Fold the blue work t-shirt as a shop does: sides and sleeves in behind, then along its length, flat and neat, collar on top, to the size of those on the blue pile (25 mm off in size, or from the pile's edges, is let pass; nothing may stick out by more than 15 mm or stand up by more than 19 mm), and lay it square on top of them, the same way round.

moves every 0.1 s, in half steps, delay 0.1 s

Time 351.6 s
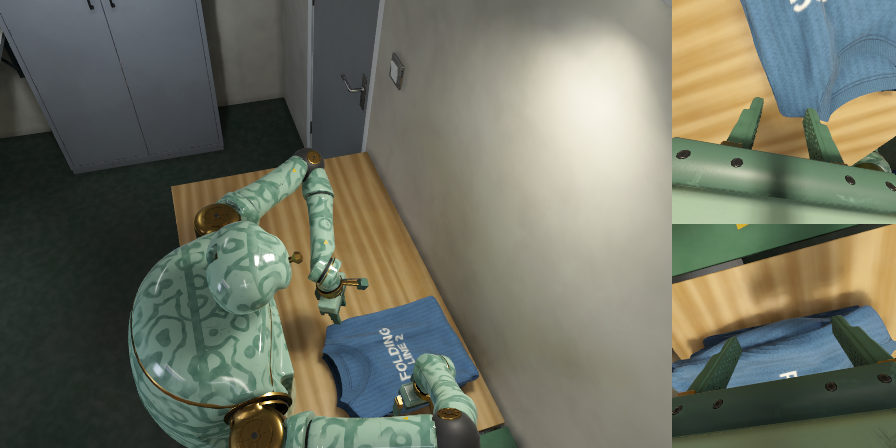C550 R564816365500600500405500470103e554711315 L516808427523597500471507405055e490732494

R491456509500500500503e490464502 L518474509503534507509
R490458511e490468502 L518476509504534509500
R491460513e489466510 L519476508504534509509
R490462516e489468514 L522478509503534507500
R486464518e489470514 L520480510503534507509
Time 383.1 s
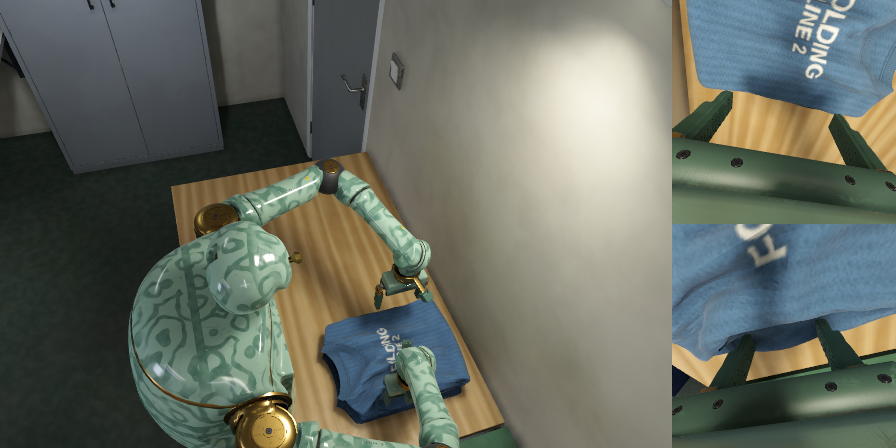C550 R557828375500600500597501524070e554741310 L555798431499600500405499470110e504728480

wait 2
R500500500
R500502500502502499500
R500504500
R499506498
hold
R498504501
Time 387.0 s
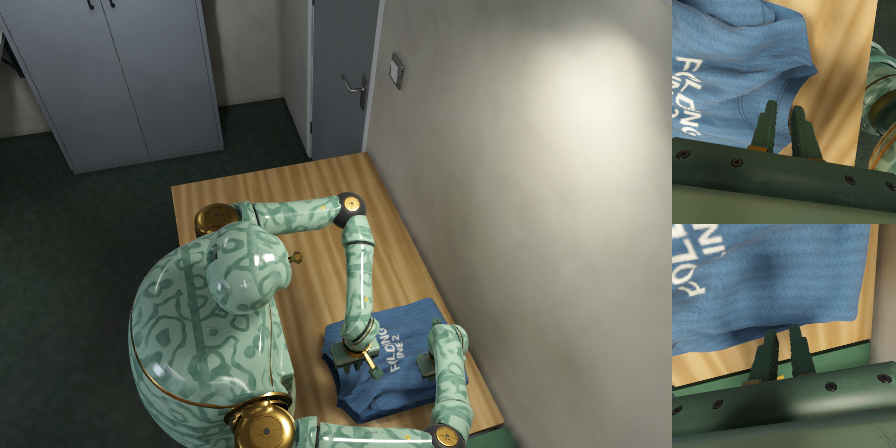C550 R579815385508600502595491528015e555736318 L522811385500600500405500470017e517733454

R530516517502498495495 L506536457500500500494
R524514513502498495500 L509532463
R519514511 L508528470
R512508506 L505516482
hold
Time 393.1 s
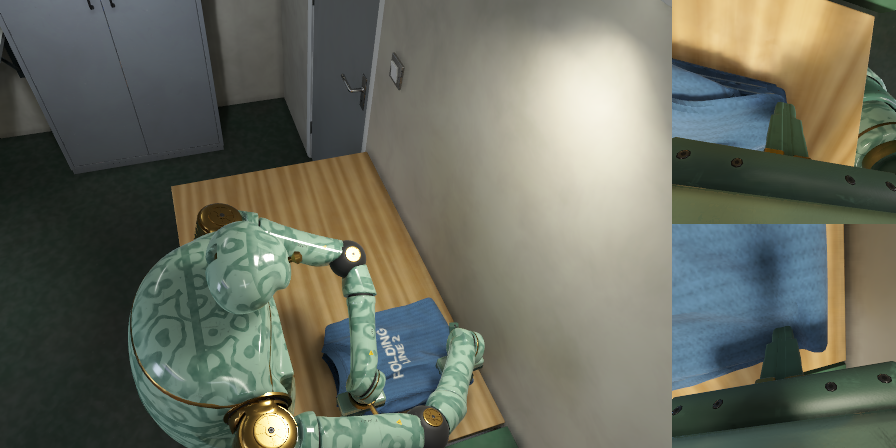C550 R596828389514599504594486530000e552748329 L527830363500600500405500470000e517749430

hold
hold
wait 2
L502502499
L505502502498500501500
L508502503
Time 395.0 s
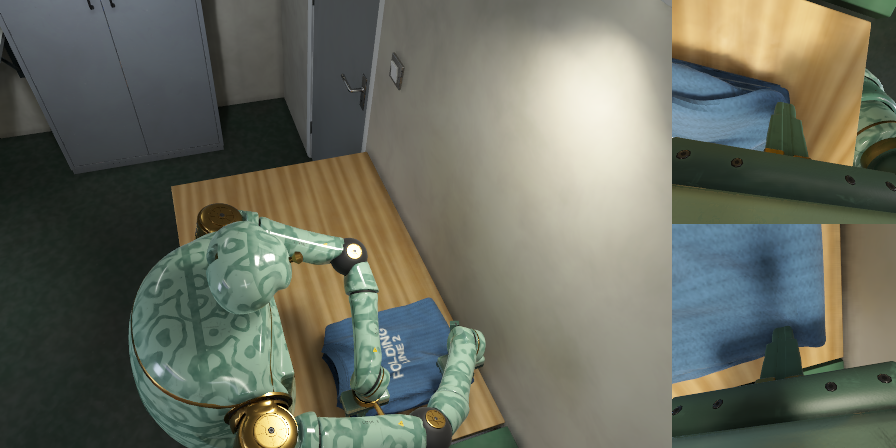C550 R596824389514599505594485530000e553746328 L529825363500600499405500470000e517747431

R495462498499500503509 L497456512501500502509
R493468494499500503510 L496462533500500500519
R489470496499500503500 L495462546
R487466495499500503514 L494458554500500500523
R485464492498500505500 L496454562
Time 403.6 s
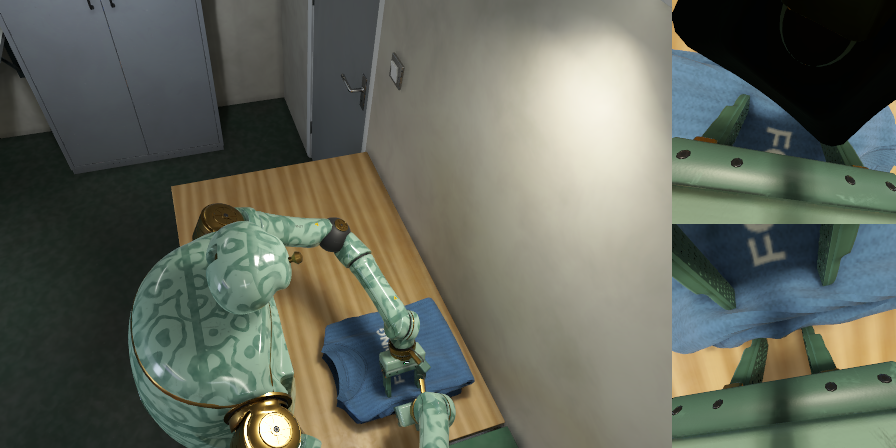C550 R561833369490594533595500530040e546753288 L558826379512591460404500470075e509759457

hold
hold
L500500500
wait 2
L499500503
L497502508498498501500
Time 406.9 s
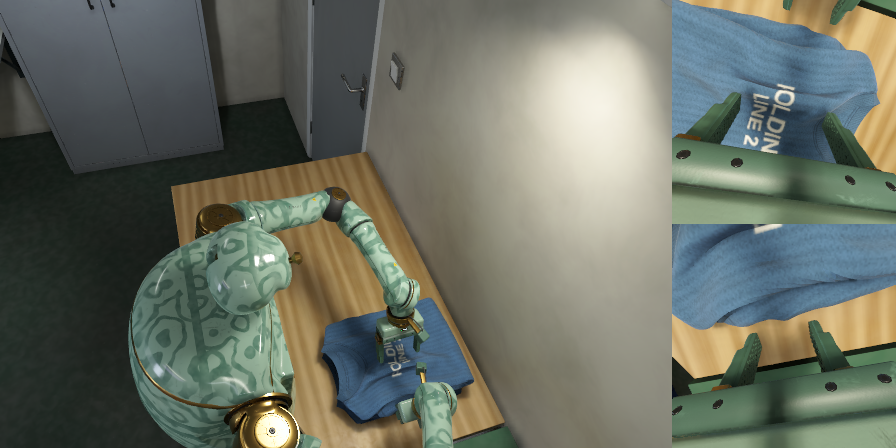C550 R561822365494598521595500530061e548744287 L554807397508596474405500470100e508743470

R491474513482500495506 L479470576524500509506
R488480517482500495500 L479478576523500507500
R487486519482500495503 L480484576521502508504
R489492519485500496500 L481490571519502508500
R491494518488500497500 L483496561516500506500
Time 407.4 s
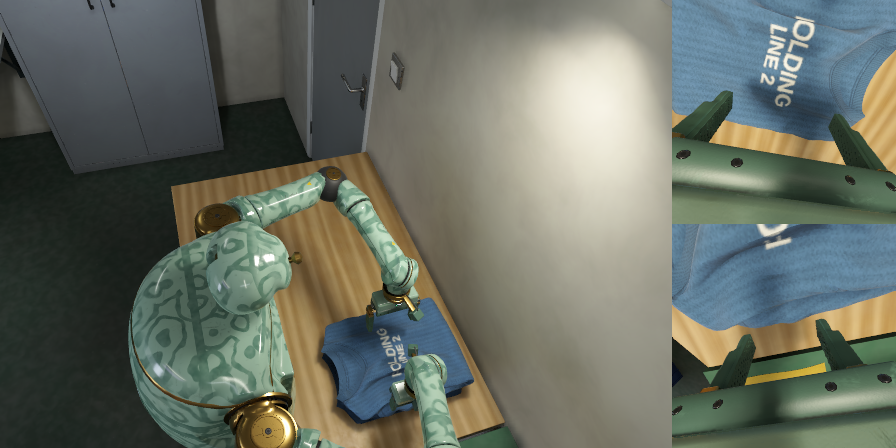C550 R558817369498600505596500530070e552739296 L549801418502600494405500470110e505732478

R492498511492500497500 L487500539511500504500
L494498516
R500498500
hold
hold
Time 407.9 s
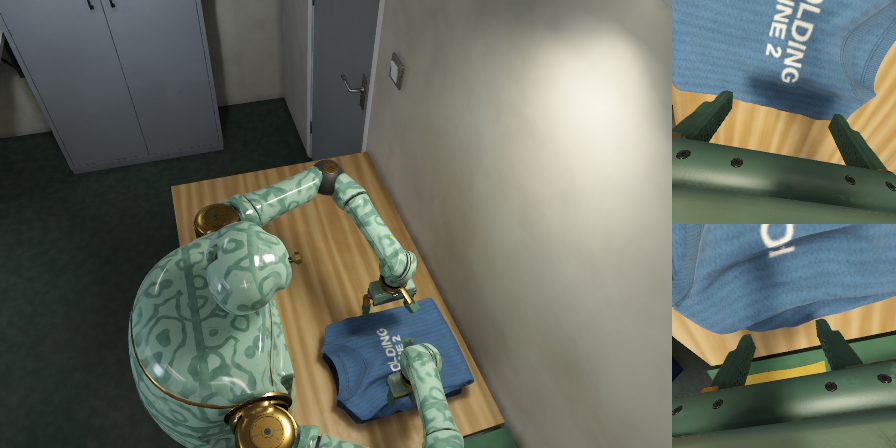C550 R557816371500600500596500529070e554737302 L547800424500600500405500470110e503729481

hold
R498500501
R496500502
hold
hold
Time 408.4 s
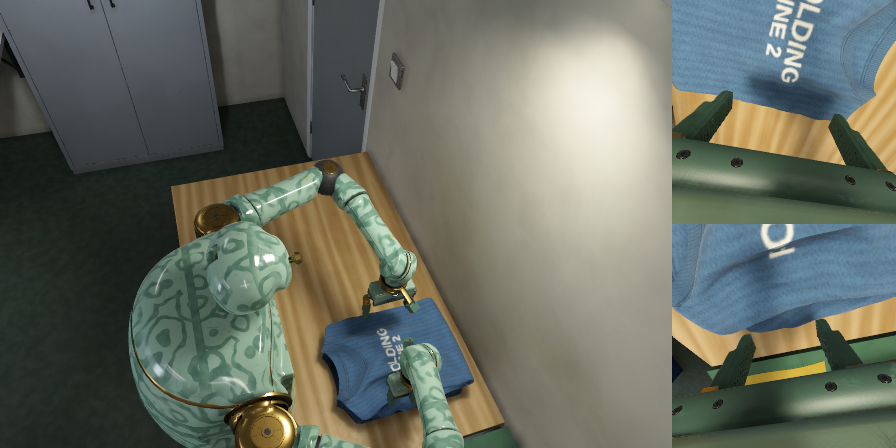C550 R557816371500600500596500529070e554737302 L547800424500600500405500470110e503729481

R503512501500498500503
R505526502500498500507
R506536504
R506540504500500500503
R504538505
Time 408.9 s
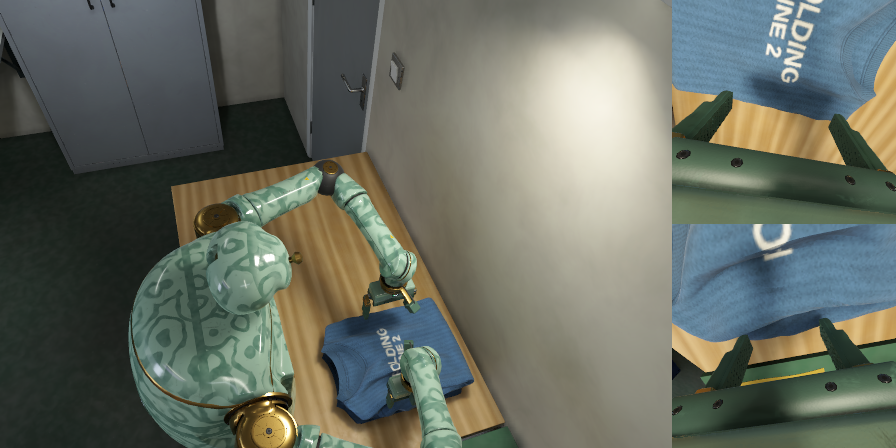C550 R558823372500600500595500530080e554741304 L547800424500600500405500470110e503729481

R505532502
R503518501
R500506500
hold
hold
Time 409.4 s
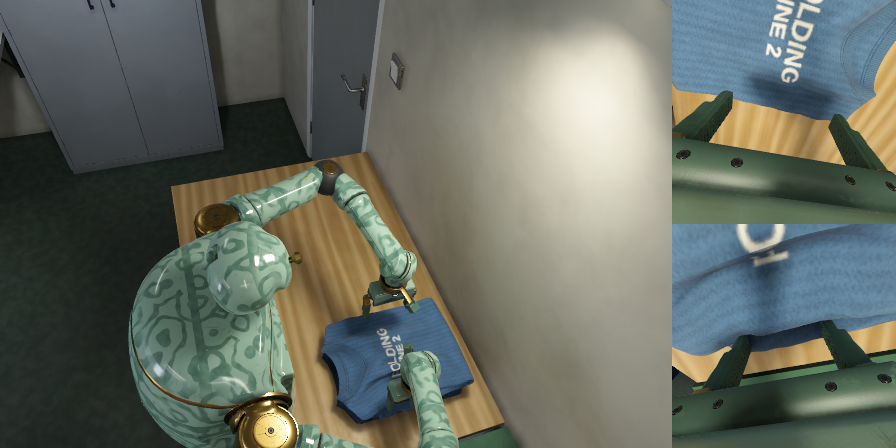C550 R559828372500600500595500530080e553745306 L547800424500600500405500470110e503729481

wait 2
R500502500
hold
R498502501
R497502504
R496502506
R496502511
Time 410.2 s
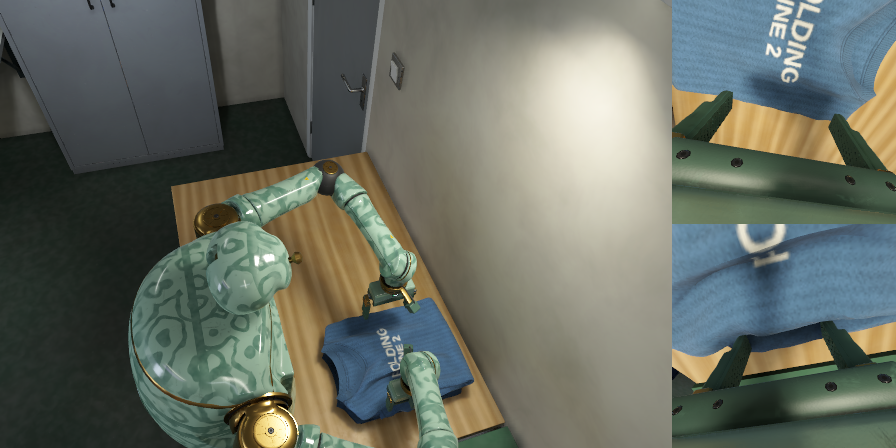C550 R559829372500600500595500530080e553745306 L547800424500600500405500470110e503729481

R496502511
R496502511
R496502511
R495502513
R495504513
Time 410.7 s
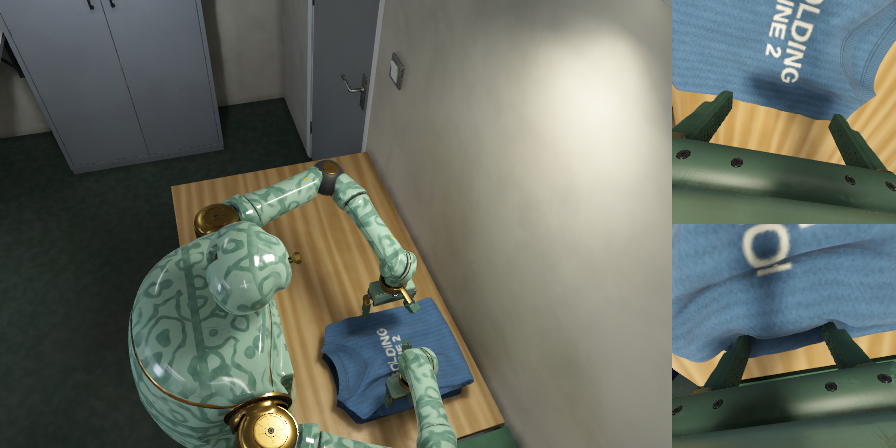C550 R558829375500600500595500530080e553746308 L547800424500600500405500470110e503729481

R495504513
R495502513
R495502513
R497502512
R497502508
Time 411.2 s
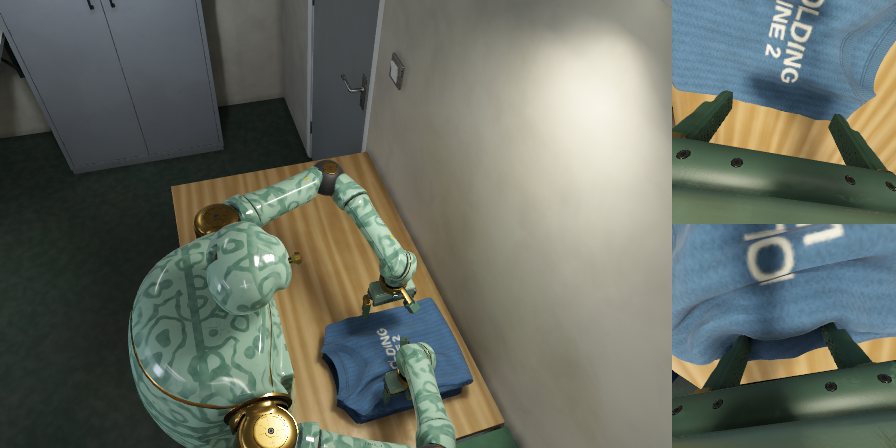C550 R557829378500600500595501530080e554746311 L547800424500600500405500470110e503729481

R498504505
hold
R499502503
hold
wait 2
R498502505
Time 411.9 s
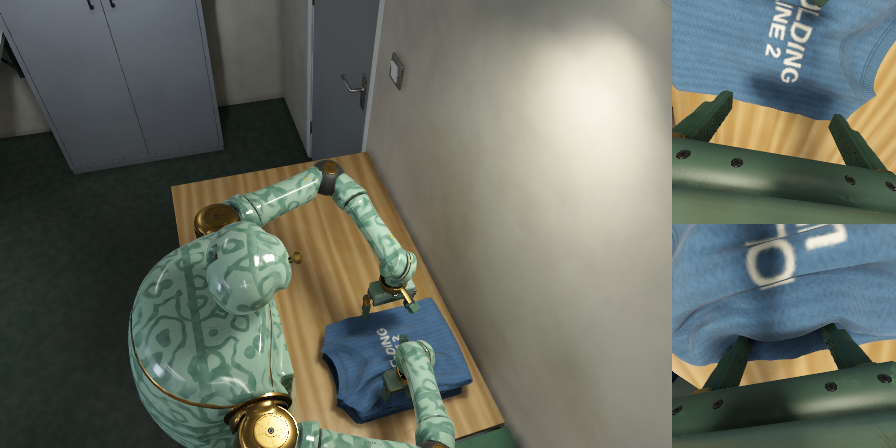C550 R557829379500600500595500531080e554746312 L547800424500600500405500470110e503729481

R497502508499502498500
R496502511
R496504511
R496504511502500499500
R497502508
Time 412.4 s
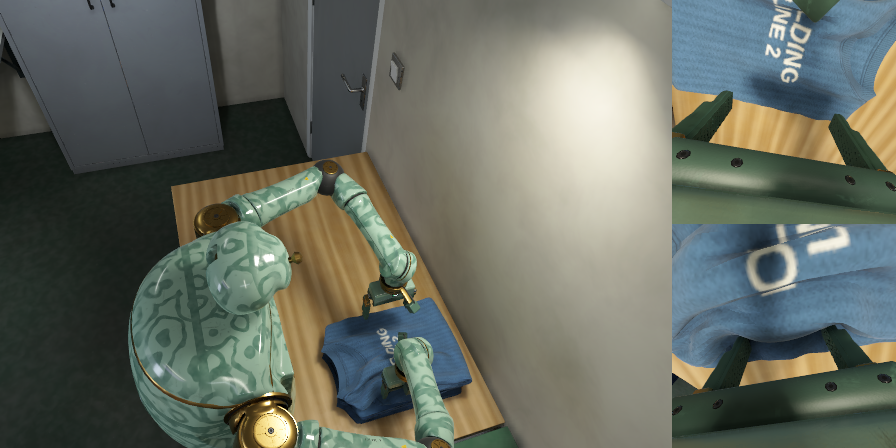C550 R557829381500600499595500530080e554746314 L547800424500600500405500470110e503729481

hold
hold
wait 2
R500488500
R501476497502502499490
R510474484502502499490
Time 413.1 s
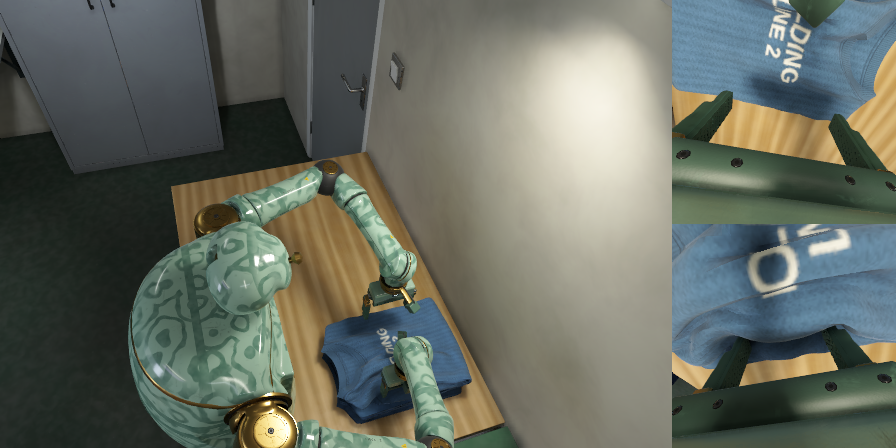C550 R556828381500600500595500530080e554746314 L547800424500600500405500470110e503729481

R518480472502500499490
R518498472500500500490
R513516481500500500482 L500500500
R506522490
R503520496
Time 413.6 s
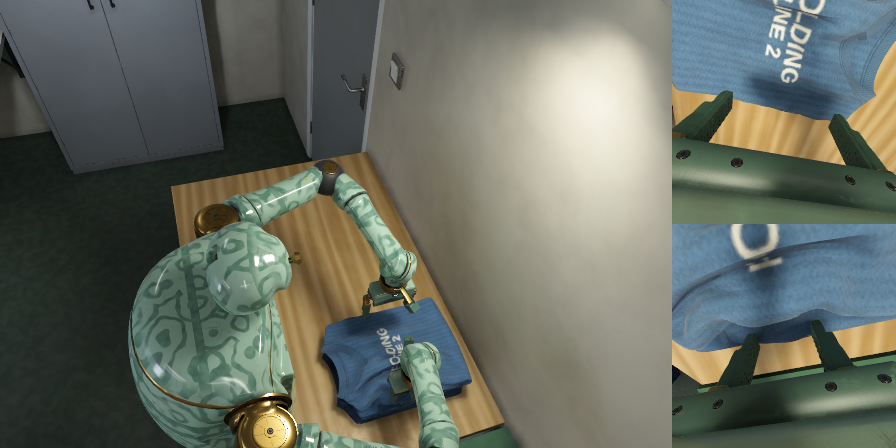C550 R560826376500600501596500529050e554744308 L547800424500600500405500470110e503729481

R500516500
R498512501
hold
hold
R500504500
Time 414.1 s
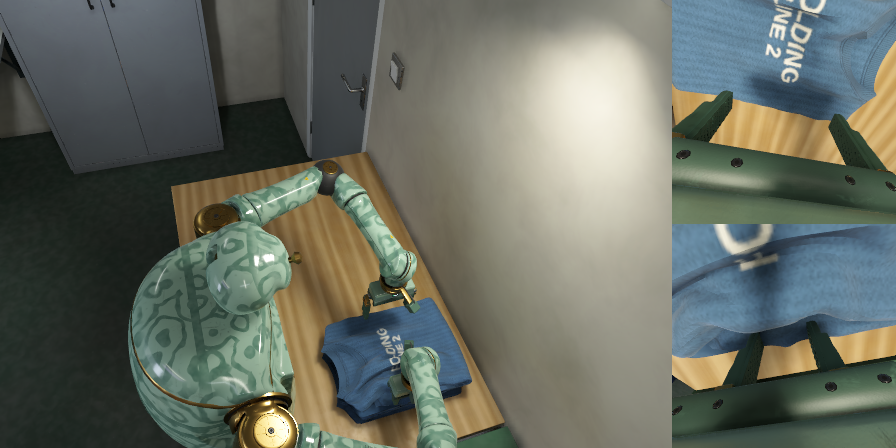C550 R560829376500600501596499530050e553746309 L547800424500600500405500470110e503729481

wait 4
R499482498
R499460498
R501450497498498501500
R499450498498500501500
R497462499500516500500
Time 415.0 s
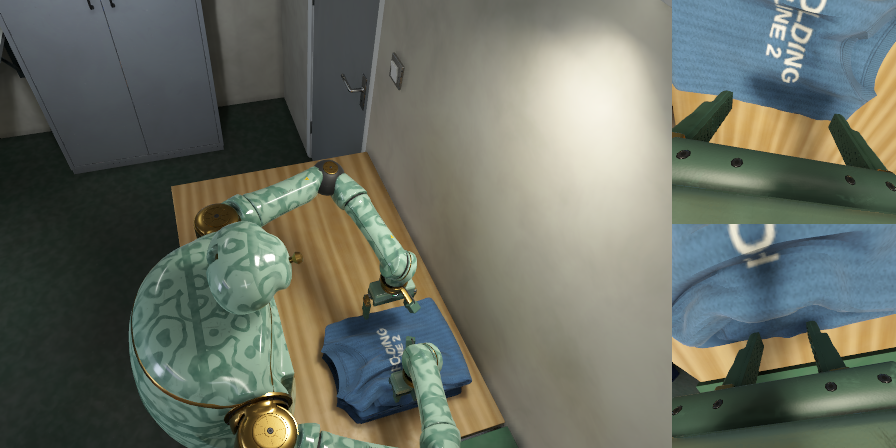C550 R560823375500600500595500530050e554742308 L547800425500600500405500470110e503729481

R498476501500530500500
R496484502498536501500
R496484502498538501500
R497486504500538500500
R497486504500538500503
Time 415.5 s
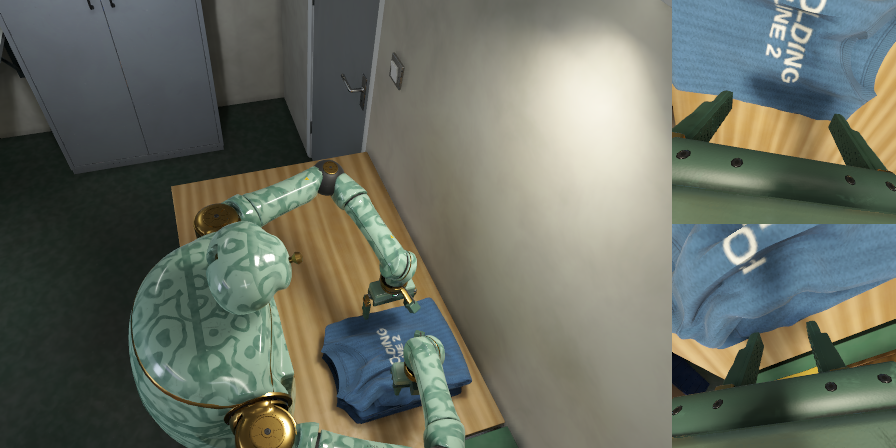C550 R560816375500600500600500505050e555737307 L547800425500600500405500470110e503729481

R495488503500538500500
R495488504500538500500
R494490505500536500500
R494492505500536500500
R494492505500536500500
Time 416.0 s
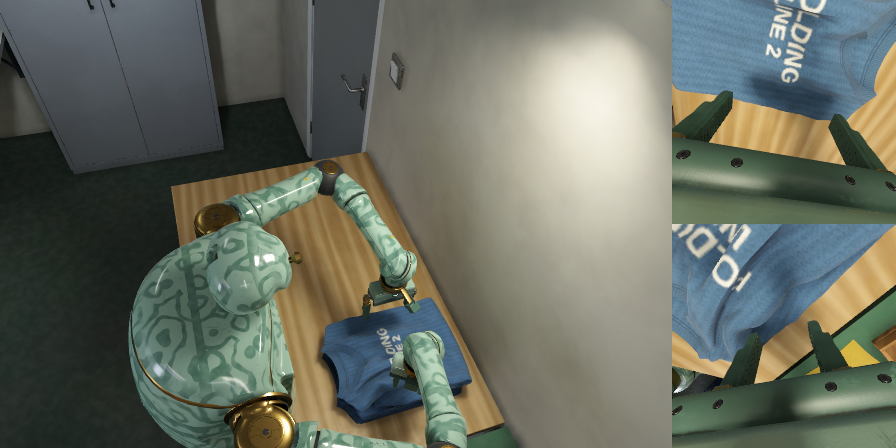C550 R559813377500600500595500469053e555734308 L547800425500600500405500470110e503729481

R494492505500538500500
R494494507500538500500
R494496507500538500500
R494496505500538500500
R492498506500536500500
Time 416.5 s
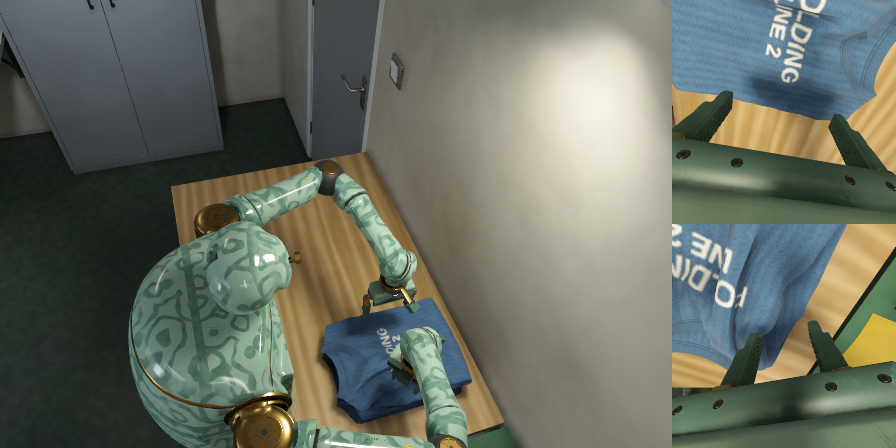C550 R558811378501600500578499438053e556731311 L547800425500600500405500470110e503729481

R491500509500536500500
R491500509500536500503
R493500508500538500500
R493502508500538500500
R492502511500536500500
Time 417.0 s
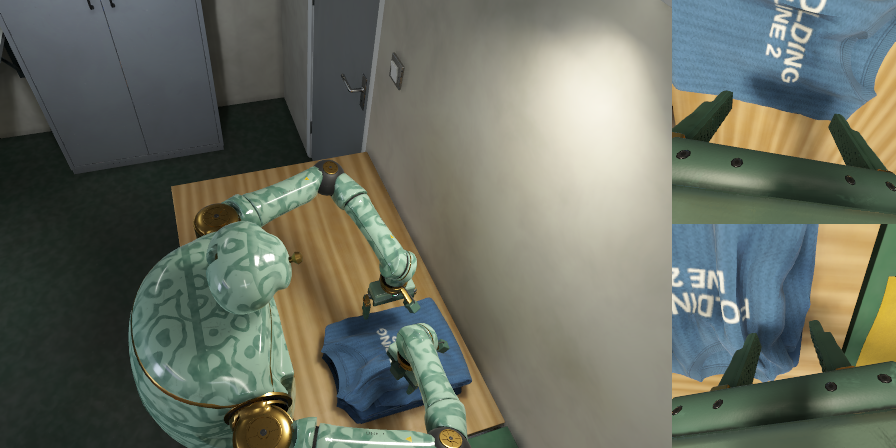C550 R556811380501600499552499414056e556729313 L547800425500600500405500470110e503729481

R492502511500534500500
R494502505500522500500
hold
hold
hold
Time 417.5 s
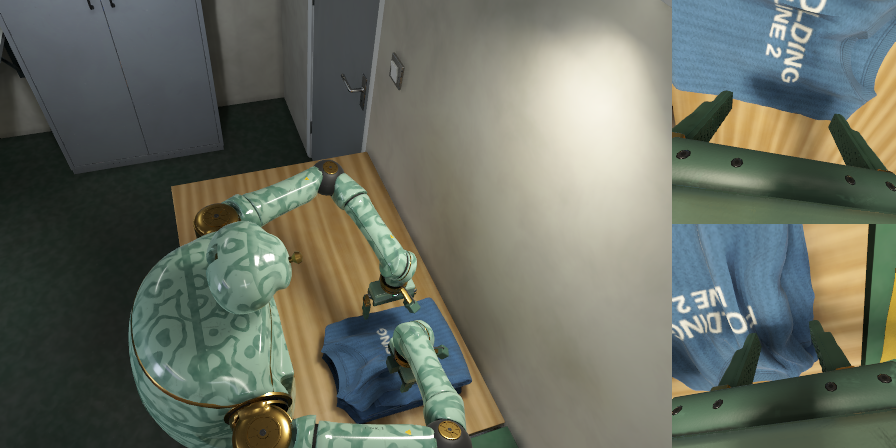C550 R554812382501600499530499405056e556728316 L547800425500600500405500470110e503729481

hold
R501504497505500502500
R503508496511500504496
R502510495513500505500
R502510495515500504495
R503512496518500505500
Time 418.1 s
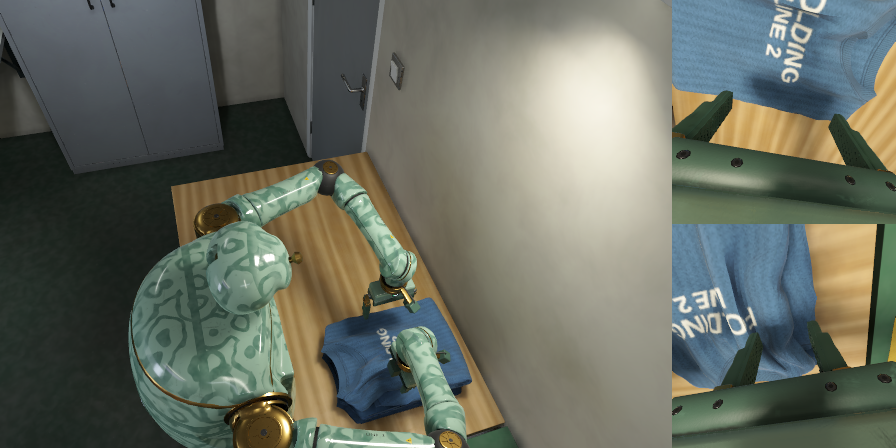C550 R555814382498600506530506405052e556731312 L547800425500600500405500470110e503729481

R503514496519500507500
R503516496520500506500
R503516496520500506495
R502516499520500506500
R500516500520500506497
